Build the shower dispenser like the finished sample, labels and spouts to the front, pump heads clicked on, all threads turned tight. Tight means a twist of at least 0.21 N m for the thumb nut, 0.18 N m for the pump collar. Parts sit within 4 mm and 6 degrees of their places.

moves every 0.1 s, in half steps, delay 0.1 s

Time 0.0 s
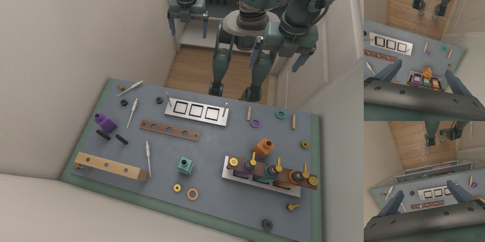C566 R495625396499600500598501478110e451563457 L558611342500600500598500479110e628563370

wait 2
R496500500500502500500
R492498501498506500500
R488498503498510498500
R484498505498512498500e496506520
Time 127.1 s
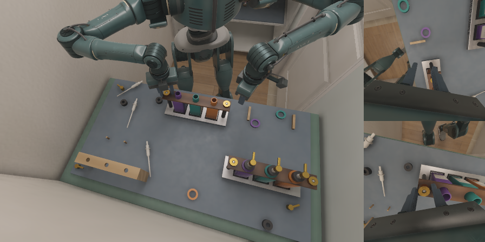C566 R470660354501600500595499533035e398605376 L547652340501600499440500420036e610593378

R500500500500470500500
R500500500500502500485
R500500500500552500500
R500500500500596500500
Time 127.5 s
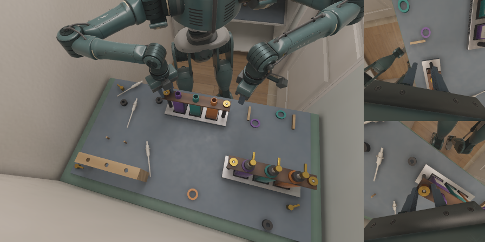C566 R470660354501600499590500544027e398605376 L547652340501600499440500420036e610593378

R500500500500614500500
R500500500502618500500e500492500
R500500500502618500492
R500500500500616500500
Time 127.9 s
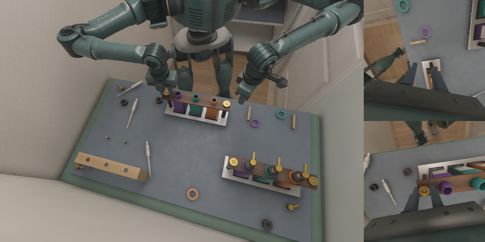C566 R470660354501600500592499461027e398604376 L547652340501600499440500420036e610593378

R500500500500618500500
R500500500500618500500
R500500500500618500500e500498500
R500500500500618500500
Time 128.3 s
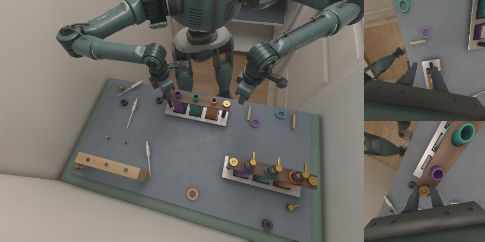C566 R469660354501600499527499404027e398605376 L547652340501600499440500420036e610593378

R500500500500616500500
R500500500500618500500e504494498
R500500500500616500500
R500500500500618500500
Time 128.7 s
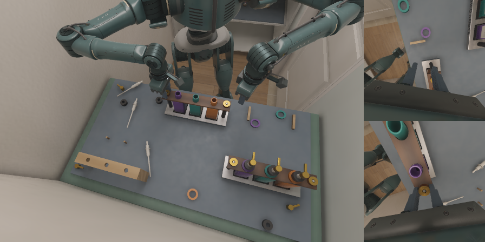C566 R470660354500600499442500419027e398604376 L547652340501600499440500420036e610593378

R500500500500616500500
R500500500500616500500e500494500
R500500500500618500500
R500500500500618498500
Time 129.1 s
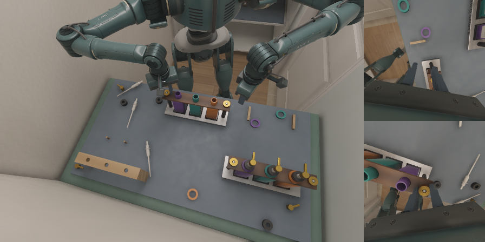C566 R470660354500600499400500494027e398604376 L547652340501600499440500420036e610593378

R500500500500618498500
R500500500500612500500
R500500500500592500500e500496500
R500500500500566500500
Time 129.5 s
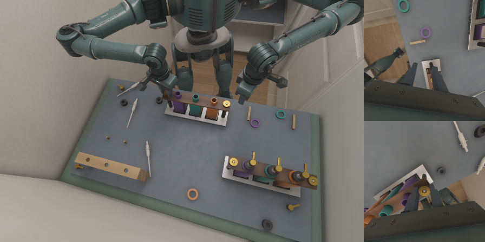C566 R470660354500600499430501571027e398604376 L547652340501600499440500420036e610593378

R500500500500534500500
hold
hold
R500500500500498500510
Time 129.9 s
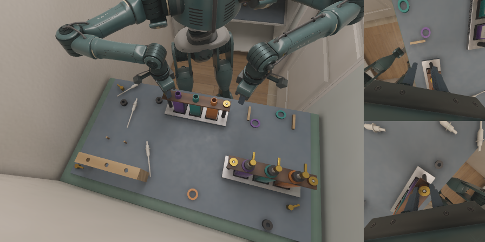C566 R470661354500600499447501585027e398604376 L547652340501600499440500420036e610593378

R500500500500486500509
R500500500500446500500
R500500500500404500500
R500500500500386500500e498496502
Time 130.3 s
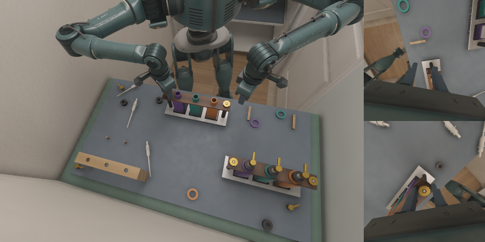C566 R470660354500600499425501566036e398604376 L547652340501600499440500420036e610593378

R500500500500384500500
R500500500500382500500
R500500500500382500500
R500500500500382500500e500498500
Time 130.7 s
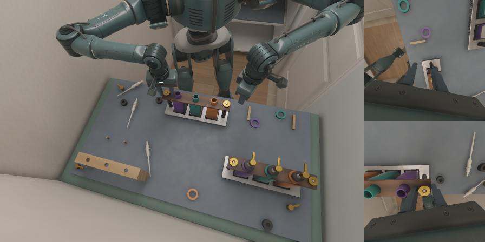C566 R470661354500600500401500483036e398605376 L547652340501600499440500420036e610593378

R500500500500382500500
R500500500500382500500
R500500500500384500500
R500500500500384500500e500498500
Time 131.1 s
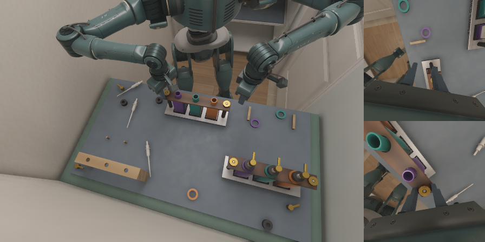C566 R470661354500600500451500413036e398605376 L547652340501600499440500420036e610593378

R500500500500384500500
R500500500500382500500
R500500500500384500500
R500500500500384500500e498494502
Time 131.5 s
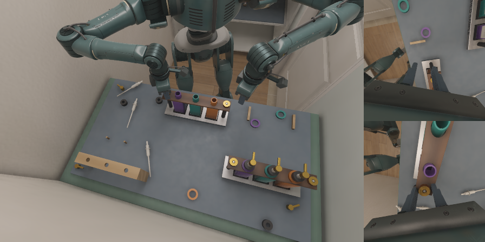C566 R470661354500600499538499407036e398605376 L547652340501600499440500420036e610593378

R500500500500384500500
R500500500500382500500
R500500500500382500500
R500500500500382500500
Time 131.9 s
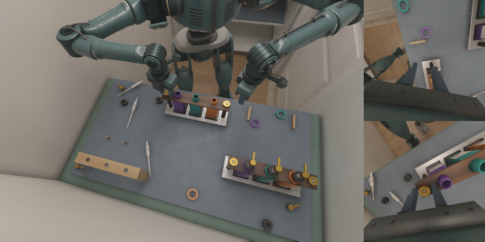C566 R470661354500600499596499471036e398605376 L547652340501600499440500420036e610593378

R500500502500388500500e498498502
R500500500500410500500
R500500500500436500500
R500500500500468500500
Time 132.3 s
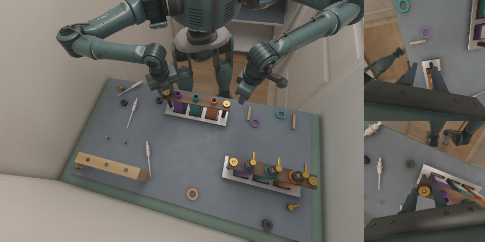C566 R470660354501600499590500544036e398605376 L547652340501600499440500420036e610593378

R500500500500504500485
R500500500500554500500
R500500500500596500500
R500500500500614500500e504492498
